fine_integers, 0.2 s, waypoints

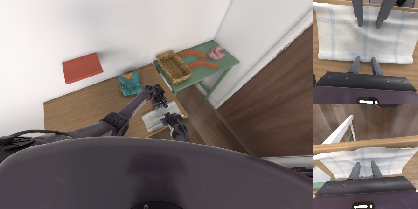R 416 -29 29, 36 24 -90, -55 84 0, 33. L 504 28 27, -7 -5 -100, -55 84 0, 34. Base. Camera 119 6 813, 46 5 -88, 10 -99 0
41626,-2859,2940,-7720,25914,1806,3268,50396,2802,2677,8713,-29280,426,3367,0,0,0

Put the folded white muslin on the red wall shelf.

41626,-2869,2938,-7723,25915,1804,3268,50325,2669,2679,8712,-29279,427,3367,14,-15,-1
